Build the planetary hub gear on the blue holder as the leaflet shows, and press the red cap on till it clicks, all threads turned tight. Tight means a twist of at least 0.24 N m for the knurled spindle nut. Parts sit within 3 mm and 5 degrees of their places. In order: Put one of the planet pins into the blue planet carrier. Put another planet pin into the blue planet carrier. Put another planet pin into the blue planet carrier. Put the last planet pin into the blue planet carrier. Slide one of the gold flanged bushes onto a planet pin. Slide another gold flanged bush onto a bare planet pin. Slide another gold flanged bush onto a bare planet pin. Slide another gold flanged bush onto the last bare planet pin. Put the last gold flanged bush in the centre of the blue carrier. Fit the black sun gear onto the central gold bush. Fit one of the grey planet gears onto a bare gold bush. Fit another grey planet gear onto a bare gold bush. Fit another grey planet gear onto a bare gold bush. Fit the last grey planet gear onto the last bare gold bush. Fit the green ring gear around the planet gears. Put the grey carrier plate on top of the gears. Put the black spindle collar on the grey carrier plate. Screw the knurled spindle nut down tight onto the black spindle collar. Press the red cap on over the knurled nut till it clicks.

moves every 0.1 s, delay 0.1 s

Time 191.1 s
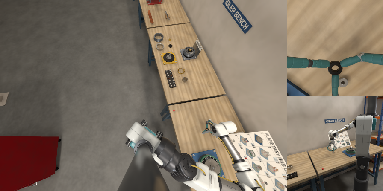C568 R647766272501600500592499540025t500481666i516509667m483510666e634664186

R494484427
R494484428e462467445
R494484428e457469447
R494484428
R494484427
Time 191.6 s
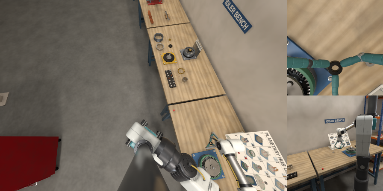C568 R646760244501600500592499540025t500481666i516509667m483510666e620650164

R494484427
R494485427
R494486430e449471468
R494489435i494495496
R495496449
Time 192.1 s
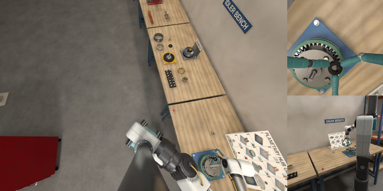C568 R644755216501600500592500540025t500481666i516509667m483510666e600637148

R497503463
R498505480
hold
hold
hold
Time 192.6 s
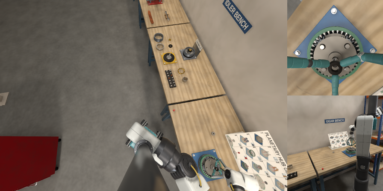C568 R643755201500600500592500540025t500481666i517508666m483510666e591632143

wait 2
R500500501
R500501502
R500503502
R500504502
R499505501
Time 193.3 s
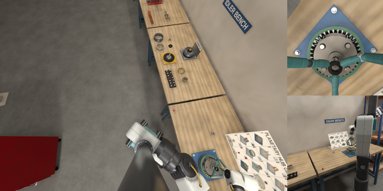C568 R644756201500600500592500540025t500481666i517508666m483510666e591633143

R499506500i493497497m506496497
R499506500
R499506501
R499506501
R499506501
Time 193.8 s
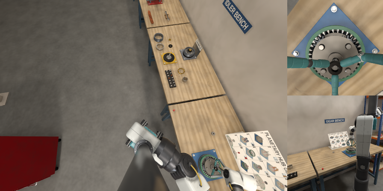C568 R644758201500600500592500540025t500481666i516509667m483510666e593633144

R499506501
R499506501
R499506501
R499506501
R499506501501500500500
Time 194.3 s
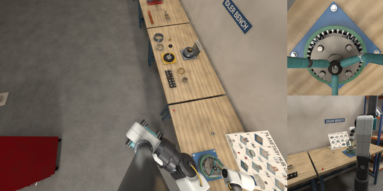C568 R644761201500600500592500540025t500481666i516509667m483510666e594634145

R499506500
R499506500
R499506500
R499506501e504507501
R499506501
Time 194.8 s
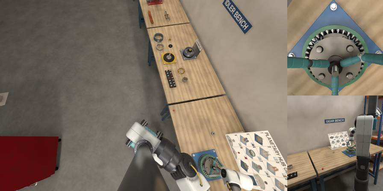C568 R644764201500600500592500540025t500481666i516509666m483510666e596635145

R499506501
hold
hold
hold
R500500501499500501500t500503499i495497498m505497498
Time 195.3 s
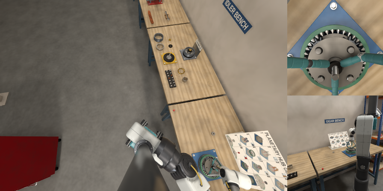C568 R644766201500600500592500540025t500482665i516509666m483510666e597636145

R500499501t500501500i498499500m502499500
R500494504499499501500t500499500i501500500m499500500
R500489510500497500500
R501489526500492500500t500500499i501501499m499501499
R502492542500486500500t500500499i502501500
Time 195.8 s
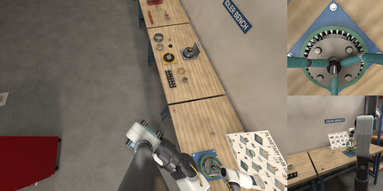C568 R644764203500600500591500542028t500480666i517509667m482510667e597636146

R502501553500480500500t500495500i505503500m496503500
R504507557500477500500t500492502i507505501m493504501
R505511556500476500500t500493502i506504501
R507512555500475500500
R509512553500475500500
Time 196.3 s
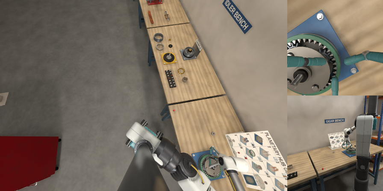C568 R646766222499600500576501565044t500472667i525514667m475514667e608642153

R511512551500475500500t500499500
R514512549500475500500
R517512548500475500500
R521513546501475500500
R525513545501475499500
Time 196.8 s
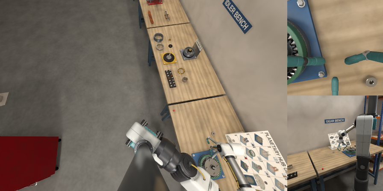C568 R651771242499600499550501587045t500471667i525514667m475514667e622652166

R529513543501475499500
R532512543500475499500
R535512543500476499500
R534512542500478500500e519520543
R529510535500482500500e516515539
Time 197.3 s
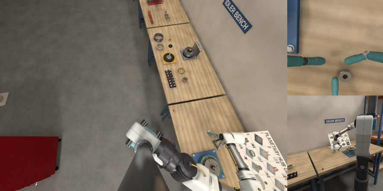C568 R664777259499600499518501598045t500471667i525514667m475514667e631662181

R522507527500486499500
R513503516
R506501508
hold
hold
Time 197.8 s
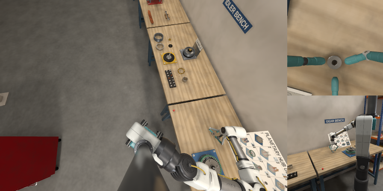C568 R671779267499600499503501600045t500471667i525514667m475514667e636666192

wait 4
R498498499
hold
hold
R498498499
hold
hold
R498504497501500500500
R497511496
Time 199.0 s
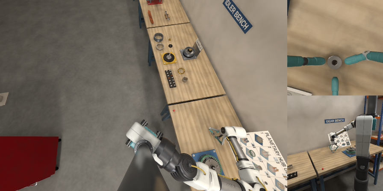C568 R671779267500600499503501600045t500471667i525514667m475514667e636666192

R497516496
R497517497t500502500i498499500m502499500
R498512499t500505500i496498500m504498500
R498507500
Rt500505500i496498500m504498500
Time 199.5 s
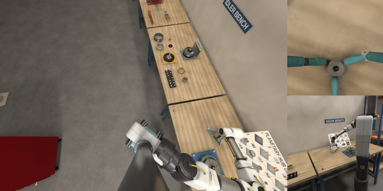C568 R671785266500600500503500600039t500474667i522513667m477513667e636668193

Rt500505500i496498500m504498500
Rt500505500i496498500m504498500
Rt500505500i501500500m500500501
Rt500501500i499499500m501499500
Rt500502498i495497498m504498498
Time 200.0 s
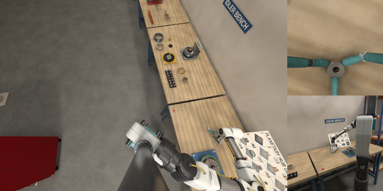C568 R671786266500600500503500600031t500481668i520512668m480512668e636668193

Rt500504497i491495496m508496496
Rt500506497m509495496
R498497500m508496496
R498491499i492496496
R498482498500499500500
R496467493500496500500
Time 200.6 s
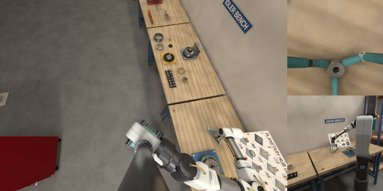C568 R670785266500600500503500600029t500481667i519511667m481511667e636668193

R492456486500492500500
R488452475500486500500
R485454466500481500500
R482462459500478500500
R480469456500476500500
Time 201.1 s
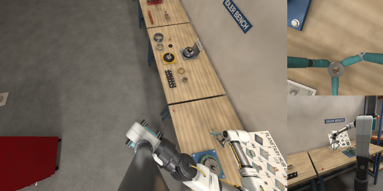C568 R668771260500600500490500600029t500481667i519511667m481511667e632661183

R479476454500475500500
R479481454499475500500
R479484454499475500500
R479486455499475500500
R479487455500475501500e470481467
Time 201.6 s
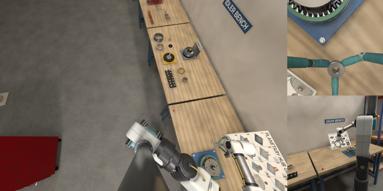C568 R661761242500600500458500591028t500481667i519511667m481511667e622652166

R479487455500476501500e468481468
R479487454500476501500e466481469
R479487453500476500500e463480469
R478487451500475500500
R478487450500475500500
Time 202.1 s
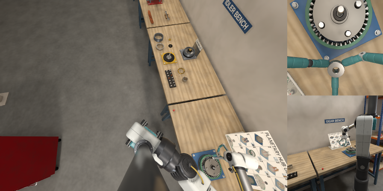C568 R653757225500600500430500572028t500481667i519511667m481511667e609644153

R477488449500476500500t500504498i491497496m508497496
R478490450499478500500
R481496459499482500500e468484484
R486502471500487500500
R492504484
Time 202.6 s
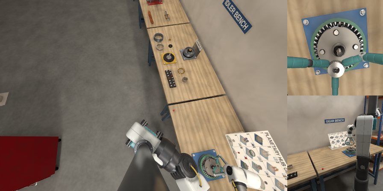C568 R645753205500600500411500546029t500481666i519511667m481511667e593634144

R496503492
hold
hold
hold
hold
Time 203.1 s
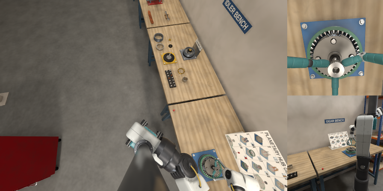C568 R643755201500600501409500541029t500481666i518511667m481511667e590634142

hold
R499499501
R500499502
hold
R500499502
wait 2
R499500501
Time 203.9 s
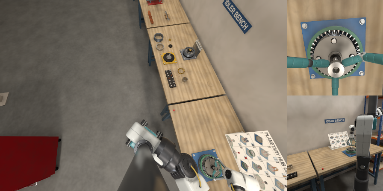C568 R644755201500600501409500541029t500481666i518511667m481511667e590634143

R500502501499500500500
R500503501
R500504501
R499505500
R499505500
R499505501
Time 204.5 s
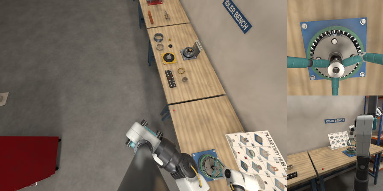C568 R644756201500600500409500541029t500481666i518511667m481511667e592634143

R499505501
R499505501
R499505501
R499505501
R499506501
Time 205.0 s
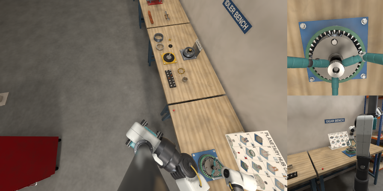C568 R644759201500600500409500541029t500481666i518511667m481511667e593635144

R499506501
R499505501
R499504501
hold
hold
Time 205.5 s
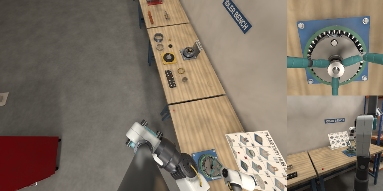C568 R644762201500600500409500541028t500481666i519511667m482511667e594635145

hold
R499500501500518500500t500506497i488496494m511496494e500506499
R499500501500538500500t500507497i487495494m512495494
R499500501500557500500e498510497
R499500501500568500500
